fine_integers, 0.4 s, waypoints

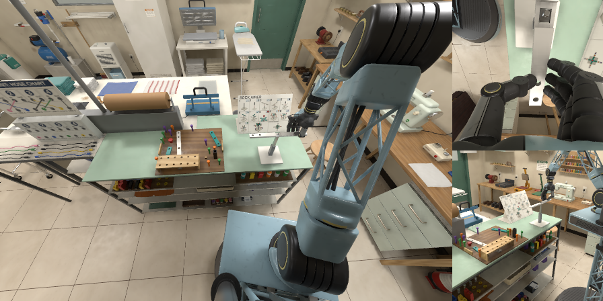R 702 -104 1149, -3 2 -100, 98 21 -2, 17, tips 0 5 166, 30 44 180, 0 45 179, -30 45 178. Base. Camera 12 215 1847, 58 10 -81, 16 -99 0
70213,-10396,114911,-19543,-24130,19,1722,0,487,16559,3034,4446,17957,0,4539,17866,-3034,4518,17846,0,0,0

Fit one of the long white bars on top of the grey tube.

70284,-10380,110154,-19547,-24143,7,226,0,2012,15395,3034,2978,17735,0,4131,17815,-3034,3628,17742,1,0,0
